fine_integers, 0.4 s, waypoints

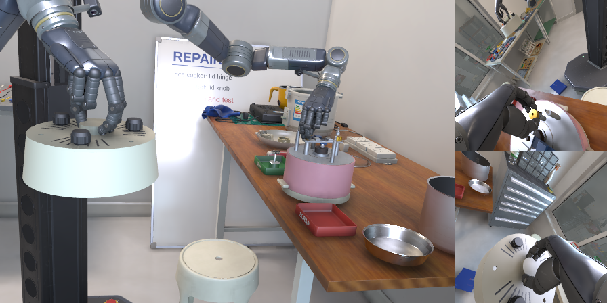R 408 -267 306, 0 0 -100, 99 15 0, 32, tips 14 23 124, 23 70 125, 6 71 125, -10 43 56, -22 42 51. L 446 458 187, 0 0 -100, -9 100 0, 16, tips 16 -32 124, 23 -62 125, 6 -64 125, -10 -40 64, -21 -39 58. Base. Camera 927 -674 460, -53 80 -28, 81 58 9
40827,-26724,30608,-20526,-23763,26,3180,1403,2345,12396,2306,6955,12508,579,7095,12518,-998,4296,5574,-2177,4158,5085,44585,45767,18692,1394,-31376,-40,1577,1553,-3230,12396,2329,-6249,12534,640,-6363,12495,-972,-4000,6401,-2112,-3942,5797,0,0,0

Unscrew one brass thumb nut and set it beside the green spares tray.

40827,-26741,30650,-20525,-23763,20,1662,1687,4953,11601,2127,5530,12107,612,5757,12050,-1038,4257,5573,-2108,4070,5159,44481,45789,18670,6160,-30763,-31,6,1649,-4384,12038,2225,-5529,12320,604,-5583,12261,-969,-3994,6021,-2080,-3945,5441,0,2,2
